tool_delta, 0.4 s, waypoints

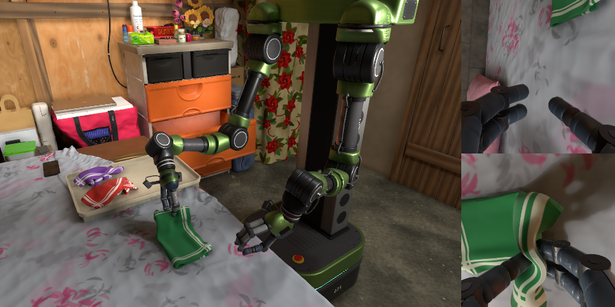R -207 636 918, 3 98 -18, -53 17 83, 2, tips 0 -14 144, 12 5 146, -12 6 146. L 35 591 682, -83 52 -22, 45 85 29, 21, tips 0 20 145, 12 -18 147, -12 -18 147. Base. Camera 1192, 0 41 91, 100 0 0

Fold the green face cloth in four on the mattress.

R501460495487503499498t500524487i500479488m500480489 L500500500500500500499t500500500i500500500m500499500 B500500500
